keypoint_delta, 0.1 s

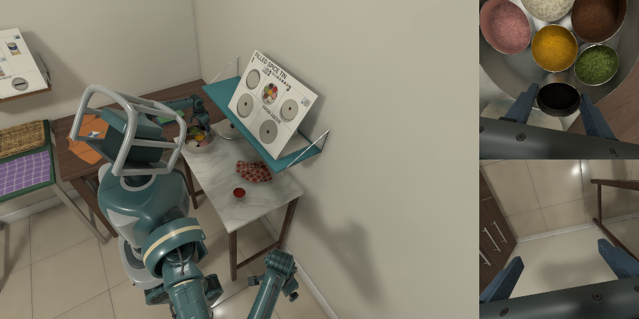R 142 880 265, 14 99 9, -51 0 86, 110. L -204 1010 1173, 10 99 10, -66 0 76, 60. Base. Camera 1084, 1 74 67, 100 -1 0

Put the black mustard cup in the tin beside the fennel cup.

L500505500503500496497500504 B500500500
